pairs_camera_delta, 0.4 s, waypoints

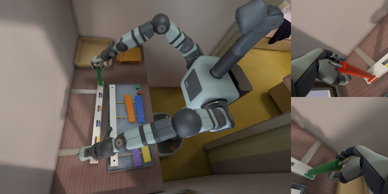R -314 -190 902, -19 50 84, -97 -23 -8, 39, tips 12 14 104, 20 65 105, 6 65 105, -9 33 55. L -265 266 637, -19 50 84, 97 -2 23, 38, tips 13 -14 104, 20 -65 105, 5 -65 105, -8 -33 55. Base. Camera 1727, 19 -50 -84

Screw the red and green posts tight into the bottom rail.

R: position x=-2 y=+0 z=+1 rotation rx=+9.6 ry=-26.9 rz=-44.3 grip=-1 thumb thumb_x=+0 thumb_y=+1 thumb_z=+0 index index_x=+0 index_y=+0 index_z=+0 middle middle_x=+0 middle_y=+0 middle_z=+0 ring ring_x=+0 ring_y=+0 ring_z=+0 | L: position x=-3 y=+0 z=+1 rotation rx=+9.6 ry=-26.1 rz=-44.2 grip=+1 thumb thumb_x=-1 thumb_y=+0 thumb_z=+0 index index_x=+0 index_y=+0 index_z=+0 ring ring_x=+0 ring_y=+0 ring_z=+1
